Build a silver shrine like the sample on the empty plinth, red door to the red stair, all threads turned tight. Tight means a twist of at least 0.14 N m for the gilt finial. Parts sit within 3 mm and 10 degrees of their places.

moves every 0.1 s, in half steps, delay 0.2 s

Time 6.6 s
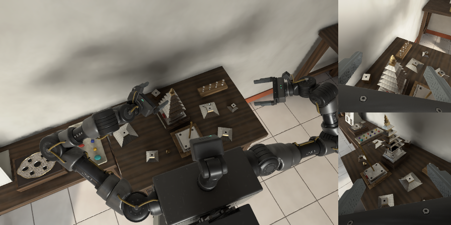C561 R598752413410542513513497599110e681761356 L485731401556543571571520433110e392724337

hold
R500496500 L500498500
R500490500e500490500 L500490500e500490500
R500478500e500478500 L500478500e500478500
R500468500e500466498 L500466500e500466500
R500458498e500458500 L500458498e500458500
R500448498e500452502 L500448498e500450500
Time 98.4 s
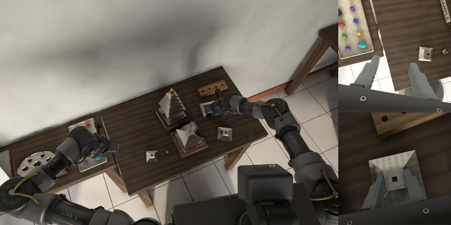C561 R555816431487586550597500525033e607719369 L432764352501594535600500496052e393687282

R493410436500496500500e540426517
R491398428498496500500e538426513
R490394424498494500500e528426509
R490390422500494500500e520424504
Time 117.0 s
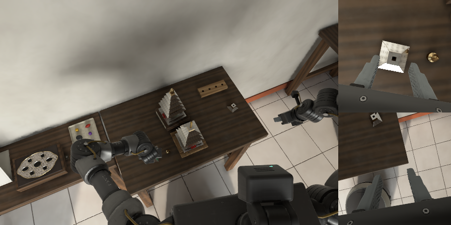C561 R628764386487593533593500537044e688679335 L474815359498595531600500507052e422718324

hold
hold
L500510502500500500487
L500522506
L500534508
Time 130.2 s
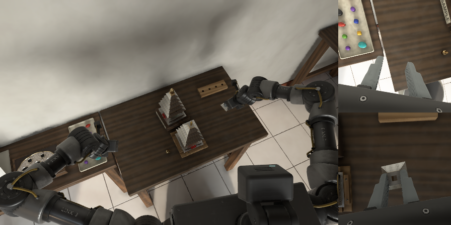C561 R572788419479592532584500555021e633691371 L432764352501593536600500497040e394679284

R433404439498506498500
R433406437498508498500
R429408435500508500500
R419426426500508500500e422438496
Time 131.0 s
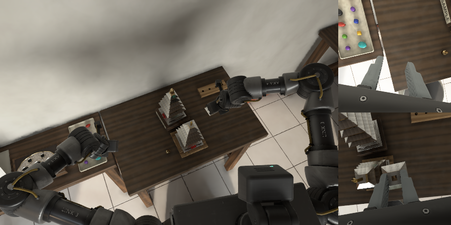C561 R543756392482592534589500546021e609669371 L432764352501593536600500497040e394679284

R447526449
R463522463500502500500
R476514478500502500500
R488506488
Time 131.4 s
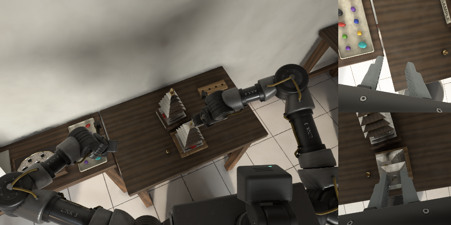C561 R531759381484592535591500542021e596671370 L432764352501593536600500497040e394679284

hold
hold
hold
R496502510
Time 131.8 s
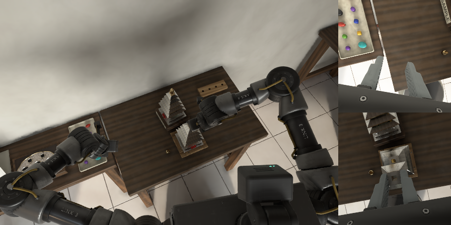C561 R527761378485592535591500541021e591672370 L432764352501593536600500497040e394679284

R492502520
R485506530500502500500
R485508536
R487512528
R494514516
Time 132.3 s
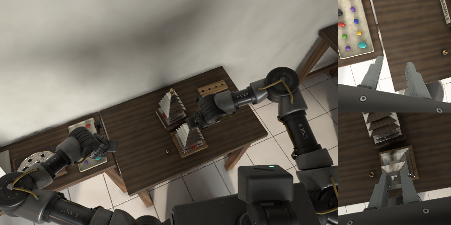C561 R525762382485593535592500540021e590674370 L432764352501593536600500497040e394679284

R498518504
R502518500
R502520500
R500520500
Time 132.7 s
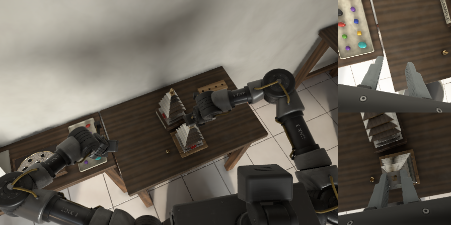C561 R524765385485593535592500540021e589676370 L432764352501593536600500497040e394679284

R500524500
R500526498
R500526500
R500522500
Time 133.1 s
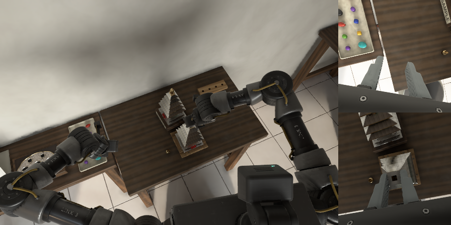C561 R524770385485593535592500540021e589680370 L432764352501593536600500497040e394679284

R500516500
R502512500
R500506500
hold
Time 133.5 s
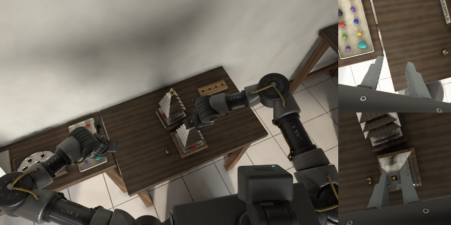C561 R524774385485593535592500540021e588683371 L432764352501593536600500497040e394679284

hold
hold
R500502500498500500515
hold
hold
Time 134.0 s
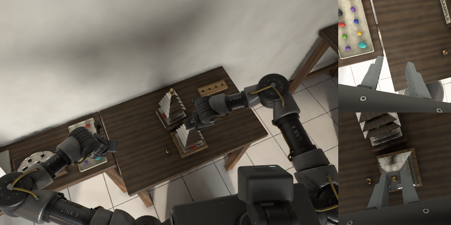C561 R524774385485592535592500540021e588683371 L432764352501593536600500497040e394679284

hold
hold
hold
hold
R502490496 L510508502498500500508
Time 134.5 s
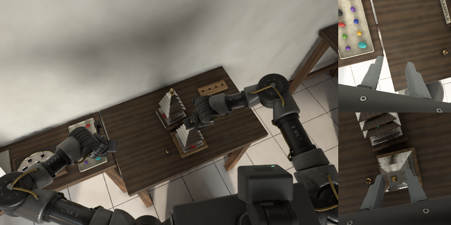C561 R524775385485593534592500540036e588683371 L432764352501593536600500497040e394679284

R506476490 L520518504
R508458484 L538530509494498500500
R516448482e512452496 L552540513492496500500
R538450487 L568554517488496500500
R566460493 L580566520486496500500e558510613
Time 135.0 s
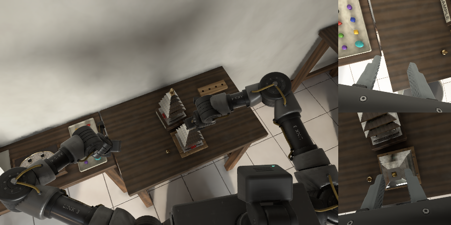C561 R525770383485593534592500540036e589680370 L436767353501594534600500497048e395679289

R594468500 L594574524486496502500
R614470506 L602578526484494502500
R626472508498502500500 L604580524484494500500
R626472508 L600580522484494500500
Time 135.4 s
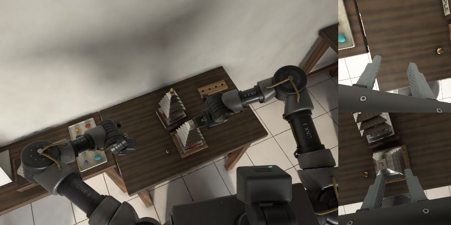C561 R536761381485593535592500540036e600672371 L451780357500597526600500500048e407681311

R626474504 L600582522484494500500
R624478504e631482473 L598580524484496498500
R628486507498502498500 L596576522484496498500
R628496507 L588570520486496500500
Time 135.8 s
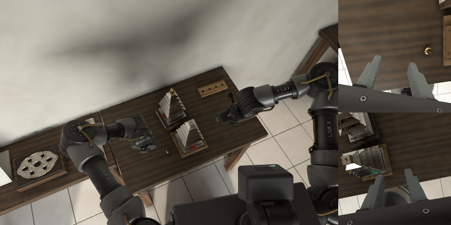C561 R564755383485593534592501539036e633667368 L474798362499599512600501505048e431696335

R626510504 L576558518490496500500e585544538
R624518506 L560548515492496500500
R624524506500502500500 L542534511494498500500
R622526504 L526522505496498498500
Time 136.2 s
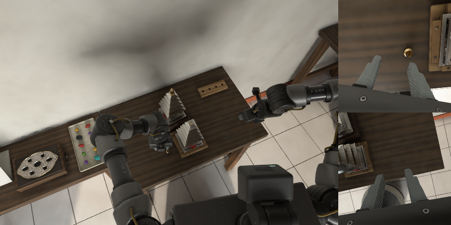C561 R590755384485593534592501539036e660671359 L490812366499600503600501507048e449706344

R616528504498502498500e597534426 L512510502
R606524504e581528428
R590520506e565524435
R572518503
